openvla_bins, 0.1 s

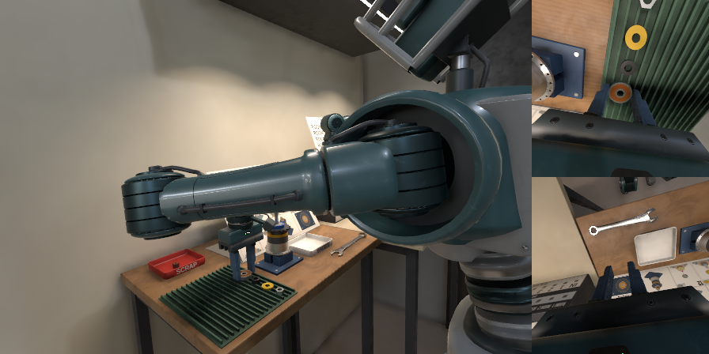R 232 30 910, 7 99 13, -68 14 -71, 26. L -56 242 689, 6 99 13, -68 13 -72, 39. Base. Camera 1227, -6 -99 -13

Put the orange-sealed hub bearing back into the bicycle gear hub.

128 128 128 128 128 128 60 128 125 128 128 128 128 67 128 128 128
